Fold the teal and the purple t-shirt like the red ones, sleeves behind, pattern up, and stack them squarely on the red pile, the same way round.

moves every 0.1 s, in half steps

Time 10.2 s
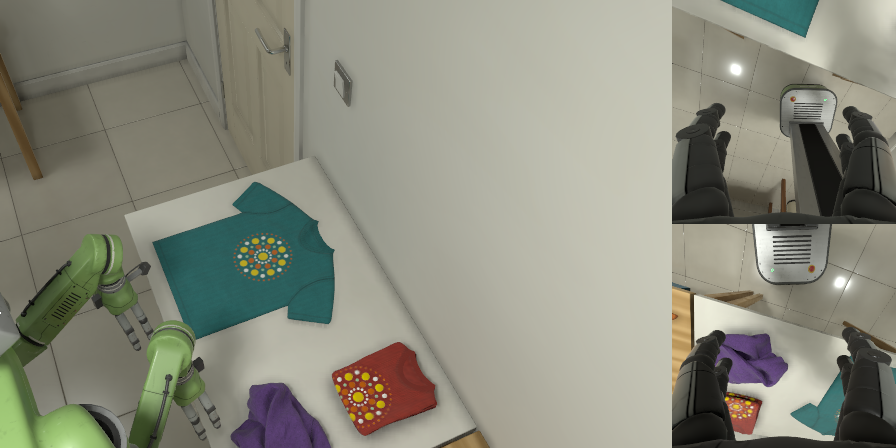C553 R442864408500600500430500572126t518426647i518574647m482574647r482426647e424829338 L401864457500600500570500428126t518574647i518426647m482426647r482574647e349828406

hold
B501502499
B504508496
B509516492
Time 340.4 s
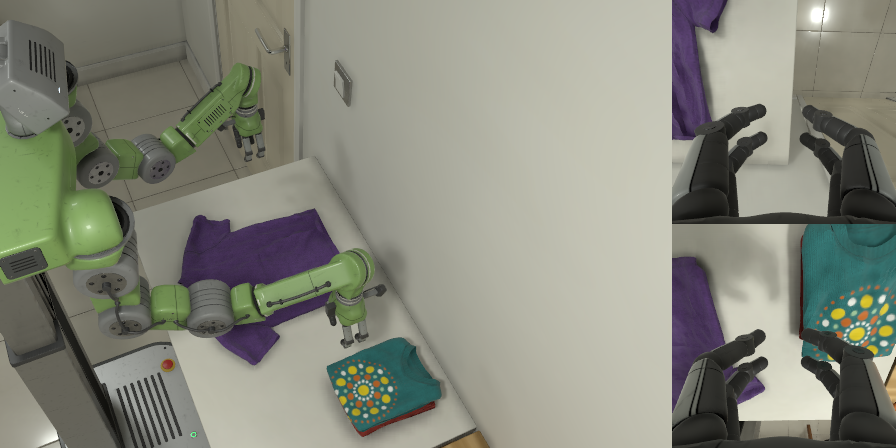C553 R527878464501600501542500409040t518472647i518528646m482528646r482472647e453833448 L460881606500600500457500590040t519528647i518472647m482472647r482528647e403841558

B521505497
hold
hold
R484488488501500498500
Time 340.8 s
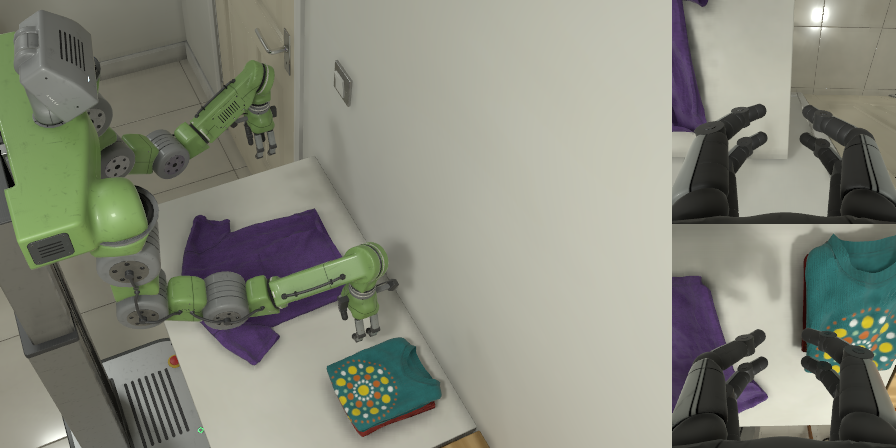C553 R531879467500600500542500409040t518472647i518528646m482528646r482472647e456833451 L465882610500600499457500591040t519528647i518472647m482472647r482528647e408842561

hold
R500500500
hold
hold
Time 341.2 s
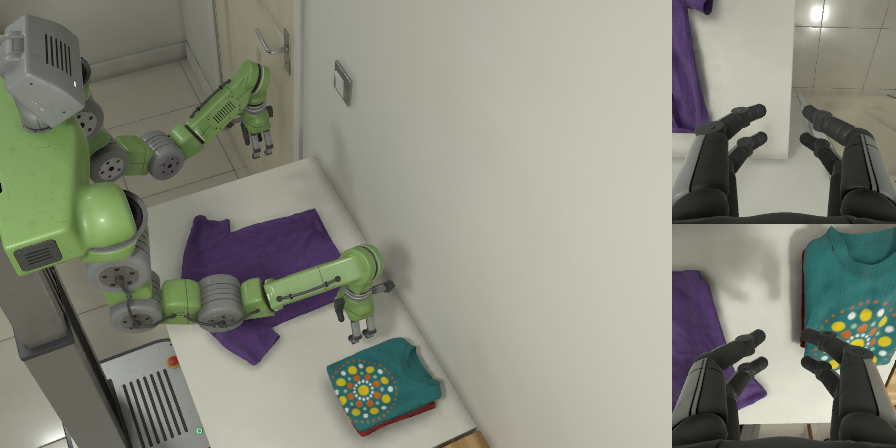C553 R531879466500600500542500409040t518472647i518528646m482528646r482472647e457833451 L464881609500600500457500590040t519528647i518472647m482472647r482528647e408841561

hold
hold
hold
R495496496t500501500i500499500r500501500 L495496491
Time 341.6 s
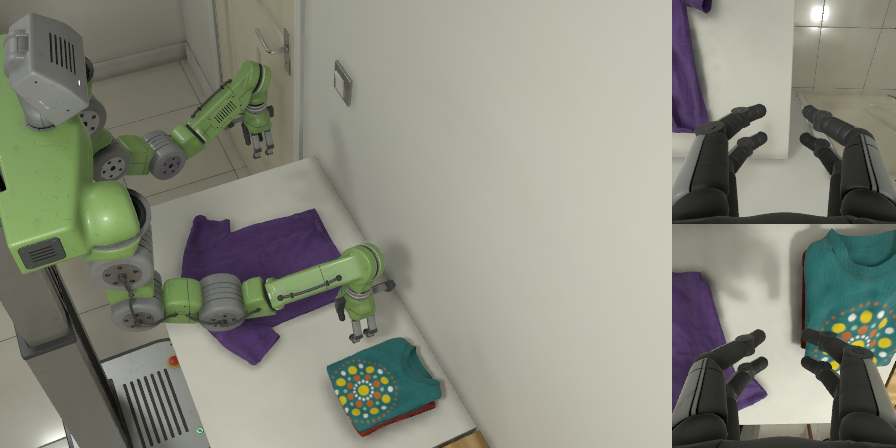C553 R530879466500600500542500409040t518472647i518528646m482528646r482472647e457833451 L463881609500600500457500590040t519528647i518472647m482472647r482528647e408841561

R500498496m500499500 L499498488
R502496490500502500500t500506498i500491498m500492498r500509498e502490496 L500500480e501502498
R500494485500504500500t500502500i500498500m500499500r500502500e500488496 L500500471
R498490479500506500500t500503500i500497500m500497500r500504500 L497500459
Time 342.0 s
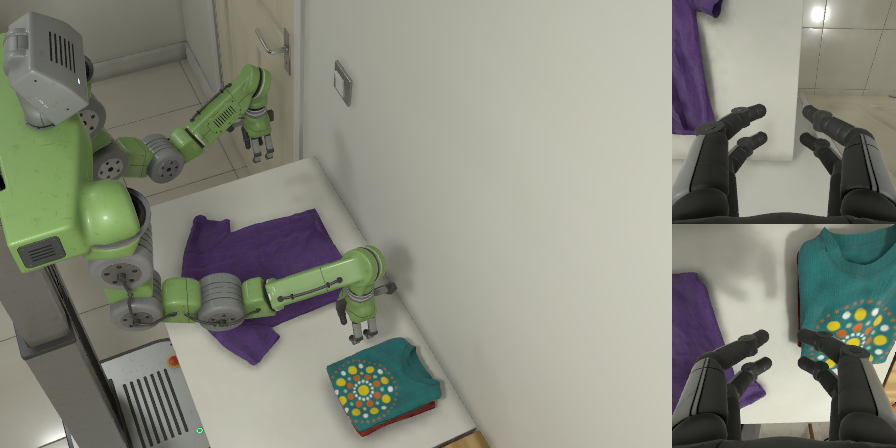C553 R531878464500600500540500409032t518476646i518523646m482525646r482476646e456832450 L464881604500600500457500590040t519528647i518472647m482472647r482528647e407842559

R497490474500506500500t500508498i500490497m500490498r500511497 L494500446
R497486468500506500500t500499501i500502501m500500501r500499501 L494502436
R498486466500508500500i500504501r500496501 L497502426
R499484464500510500500 L497502415
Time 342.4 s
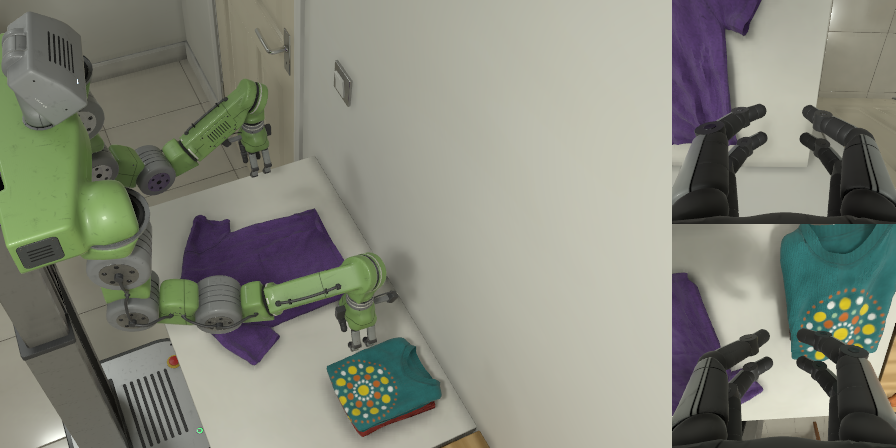C553 R531875458500600500535500406032t518476647i518523646m482524646r482477646e456831448 L463882590500600500457500590040t519528647i518472647m482472647r482528647e403845551

R501484461500510500500t500498500 L498504409
R501484461500508500500 L499504402
R498484462500508500500 L498506400500498500500
R499484464500508500500 L499506398
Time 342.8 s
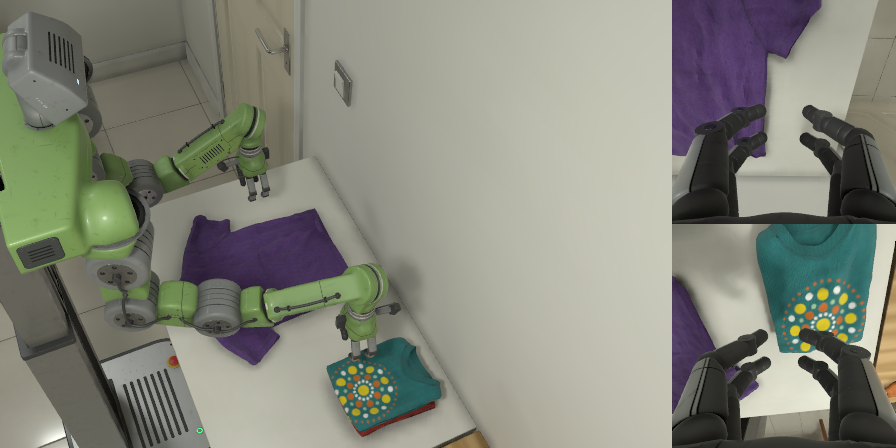C553 R531872450500600501529501404034t518475647i518525646m482525647r482476646e456829445 L463883570500600501457499590040t519528647i518472647m482472647r482528647e397848542

R499486469500508500500 L499506398
R499488473498508499500 L500506401
R497492477498506499500 L500508401
R498492481500504500500 L502508400
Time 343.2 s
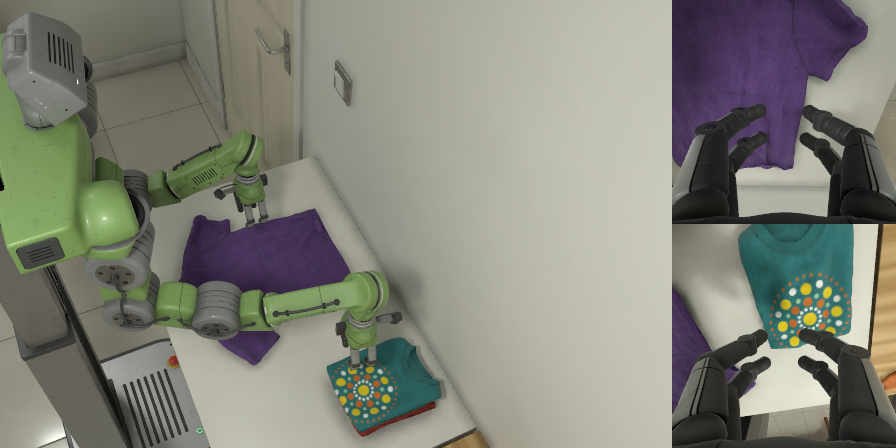C553 R531870444500600500525500403034t518475647i518525646m482525647r482476646e456828443 L463885548500600501457499590040t519528647i518472647m482472647r482528647e393850535

R499492484500504500500 L502506400
R498494486500504500500 L503506398
R497496488500504500500 L503508398
R497496488500504500500 L503506398
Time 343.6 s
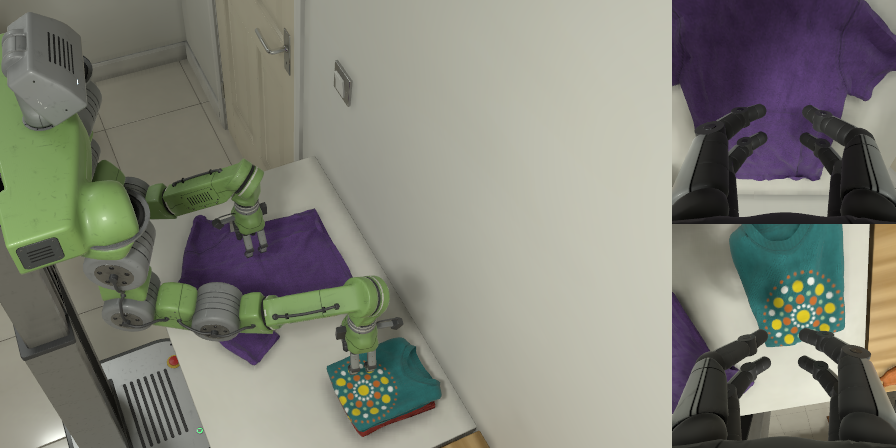C553 R531869441500600501522500402034t518475647i518525646m482525647r482476646e457827442 L464886526500600501457499590040t519528647i518472647m482472647r482528647e392852531

R499496488 L503506398
R498496490500502500500 L505508399
R497496492500504500500 L505510399
R497496492 L507510400
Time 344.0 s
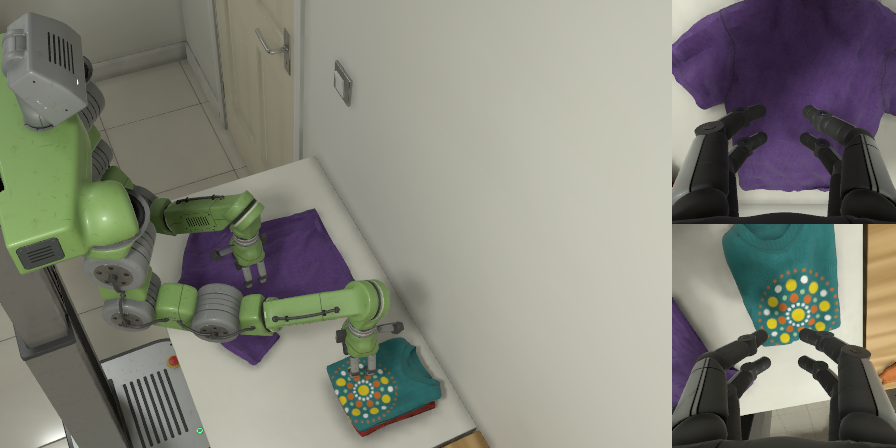C553 R531869439500600501519501402034t518475647i518525646m482525647r482476646e457827441 L466889504500600501457499590040t519528647i518472647m482472647r482528647e396853526

R496496494 L506510401
R497496497 L508512402
R497496497500502500500 L509514405
L511518410
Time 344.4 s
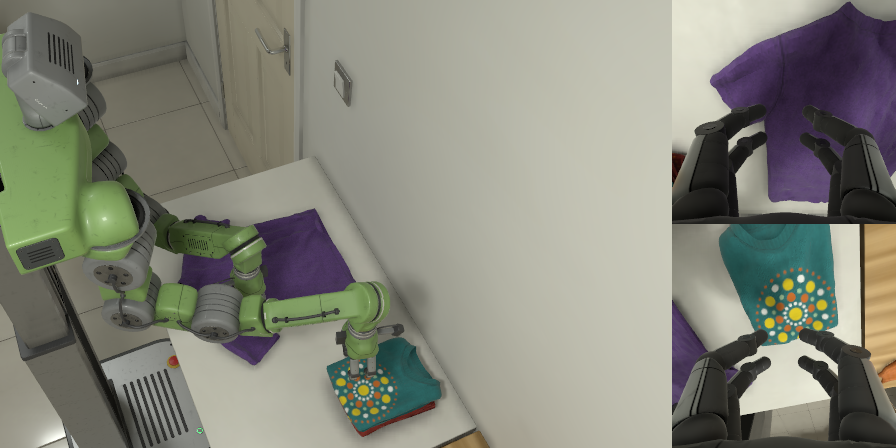C553 R531869438500600501518501402034t518475647i518525646m482525647r482476646e457827441 L468892484500600501457499590040t519528647i518472647m482472647r482528647e401853518

L511522415
L510528425
L508532435
L507532446
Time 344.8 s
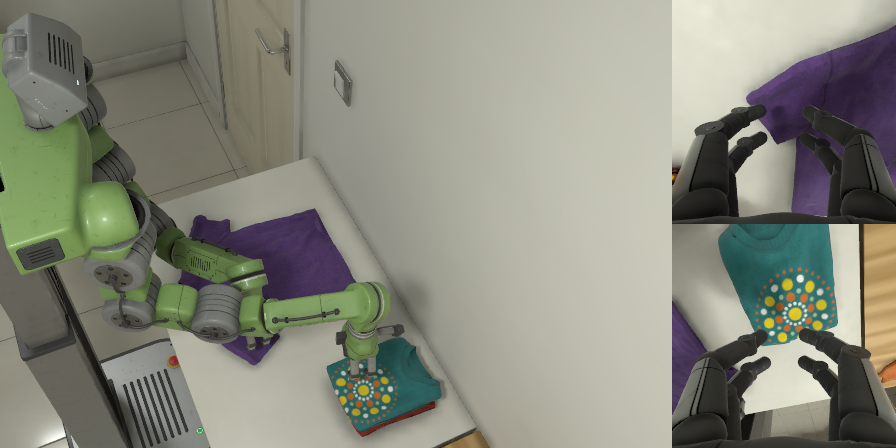C553 R531869437500600501518501402034t518475647i518525646m482525647r482476646e457827441 L470898468500600501457499590040t519528647i518472647m482472647r482528647e406851510

L508530455
L507526466
L505520474
L503514484
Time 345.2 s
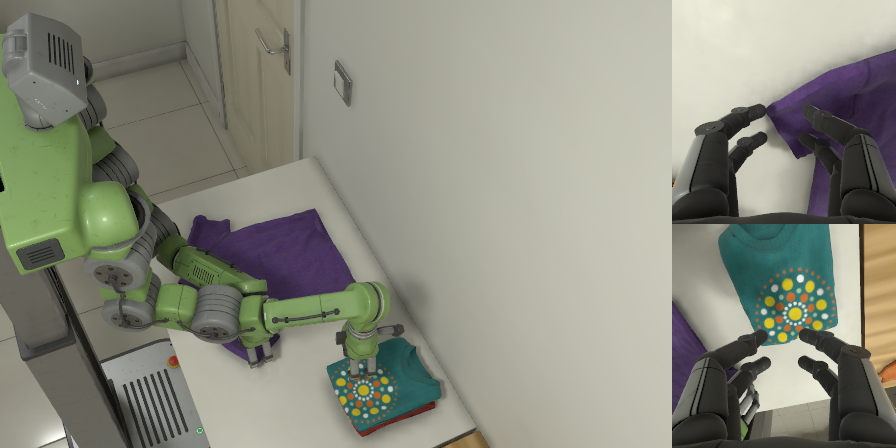C553 R531869438500600501518501402034t518475647i518525646m482525647r482476646e457827441 L471903461500600501457499590040t519528647i518472647m482472647r482528647e409849506

L502506492
L499502497
hold
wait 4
R497498503 L498498504
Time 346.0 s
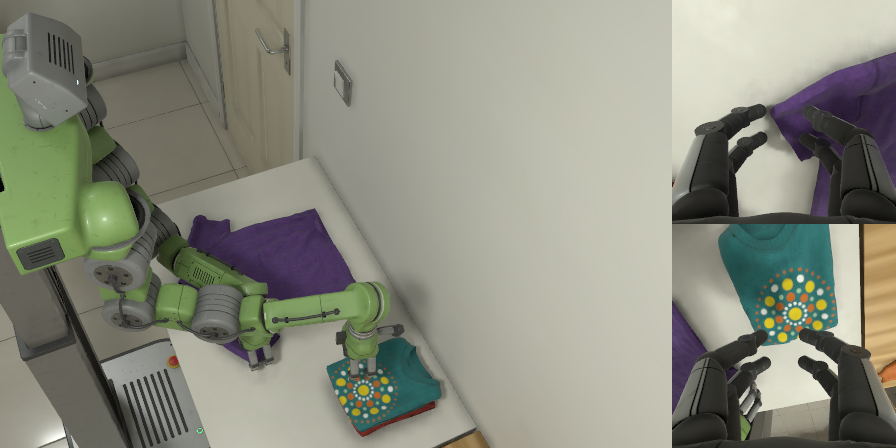C553 R531869438500600501518501402034t518475647i518525646m482525647r482476646e457827441 L472904460500600500457500590040t519528647i518472647m482472647r482528647e409848505

hold
hold
hold
L499506502
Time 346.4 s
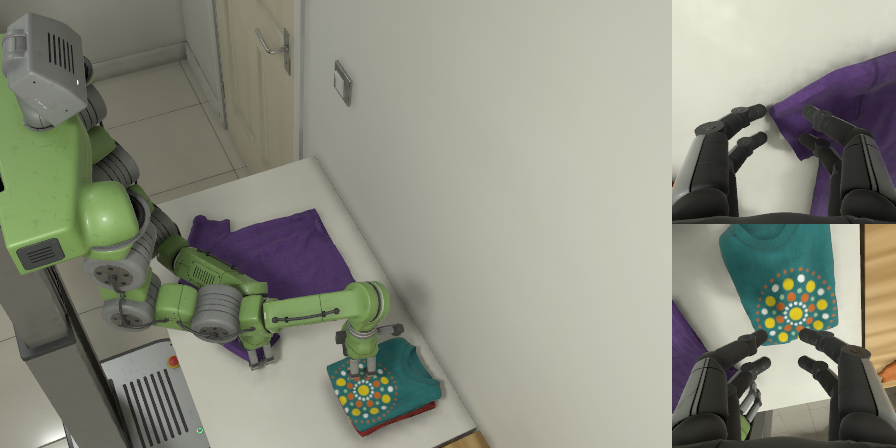C553 R531869438500600501518501402034t518475647i518525646m482525647r482476646e457827441 L472904460500600500457500590040t519528647i518472647m482472647r482528647e409848506

L499512502
L500518504
L500520504
L502518505
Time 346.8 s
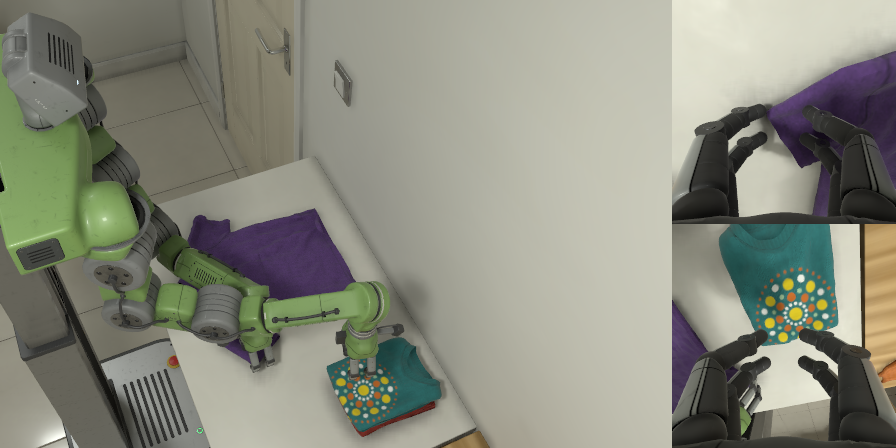C553 R531869438500600501518501402034t518475647i518525646m482525647r482476646e457827441 L472908461500600501457500590040t519528647i518472647m482472647r482528647e409848506

L500514504
L498508504
hold
L497500501
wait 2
Lr500501500
Lt500495500i500506500m500505500r500495500
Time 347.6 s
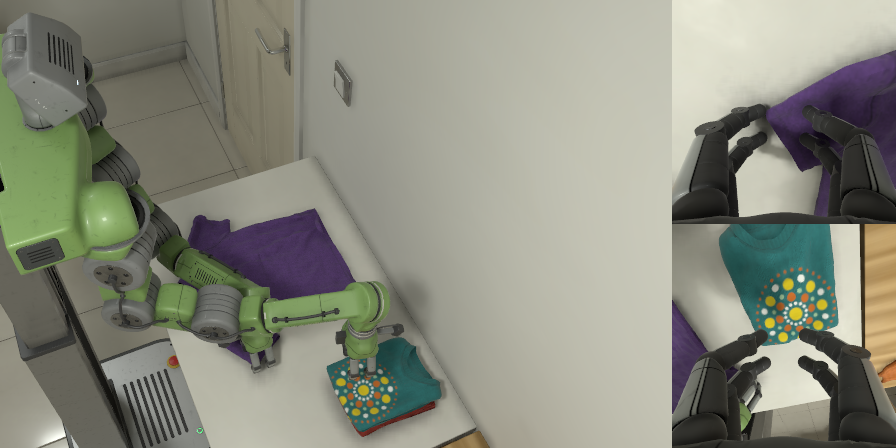C553 R531869438500600501518501402034t518475647i518525646m482525647r482476646e457827441 L473910461500600501457500590040t519528647i518472647m482472647r482528647e409848506

L497500503
L496500505t500495500m500505500
L495500506t500495500i500506500m500505500r500495500
L495500506t500495500i500506500m500505500r500495500
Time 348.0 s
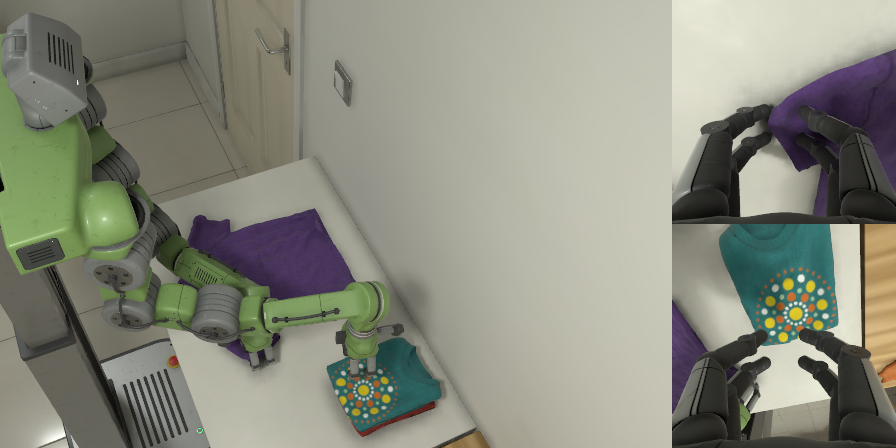C553 R531869438500600501518501402034t518475647i518525646m482525647r482476646e457827441 L472910462500600501457500590028t519522647i518478647m482478647r482522646e409849506

L495500506t500495500i500506500m500505500r500495500
L496500505t500495500i500506500m500505500r500495500
L496500505t500495500i500506500m500505500r500495500
L495500506t500495500i500506500m500505500r500495500
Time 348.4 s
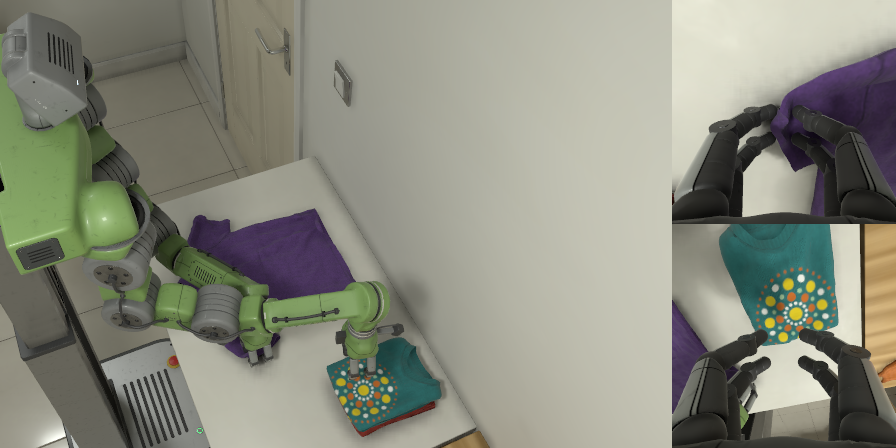C553 R531869438500600501518501402034t518475647i518525646m482525647r482476646e457827441 L472910463500600501457500590014t519516647i518486647m482484647r482517646e408849507

L495500506t500495500i500506500m500505500r500495500
L495500506t500495500i500506500m500505500r500495500
L496500505t500495500i500506500m500505500r500495500
L496500505t500495500i500507499m500506500r500495500
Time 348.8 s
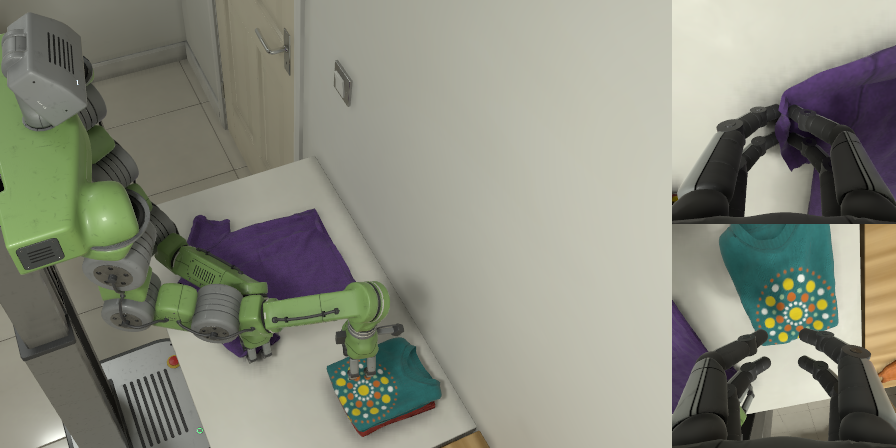C553 R531869438500600501518501402034t518475647i518525646m482525647r482476646e457827441 L471910464500600501457500590004t519510647i518491648m482489647r482511646e408850508

L496500505t500495500i500508499m500506500r500495500
Li500504498m500506499r500495500
L497502503t500499499i500504498m500507499r500494500
Lm500507499r500493499
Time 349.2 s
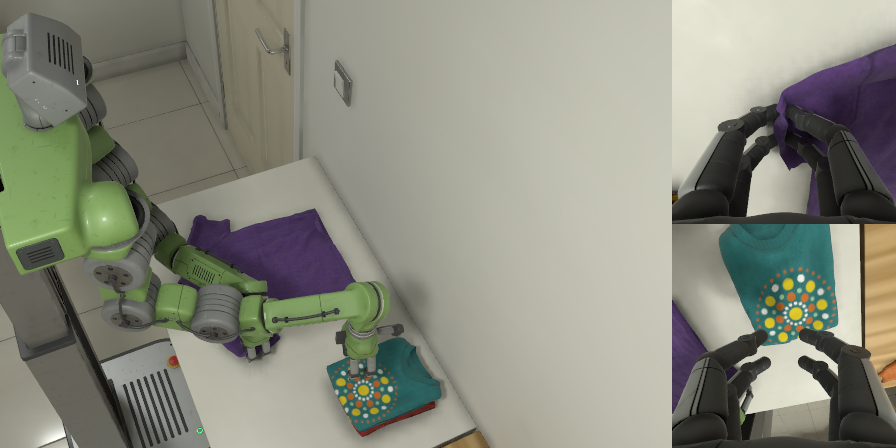C553 R531869438500600501518501402034t518475647i518525646m482525647r482476646e457827441 L471910465500600500457500590003t519509647i518490648m482492648r482508648e407850508

Lt500497499i500506498m500504499r500497499
Lt500485494i500521490m500520489r500481490
Lt500475486i500535478m500534477r500467478
Lt500468479i500544467m500543466r500458468
Lt500469480m500543467
Li500543468r500459469
hold
L497500501498500499500
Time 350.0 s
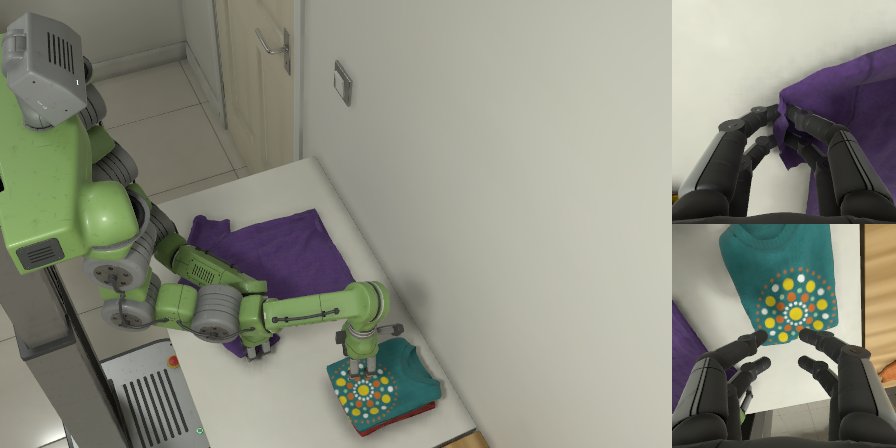C553 R531869438500600501518501402034t518475647i518525646m482525647r482476646e457827441 L471910465500600501457500590000t519507647i518491648m482493648r482507647e407850509

L497496501497500497500
Re499492502 L497492503496500494500e497504503
R497498503 L494488504495500491500e481512513
R497498505e501492503 L492484507493500486500
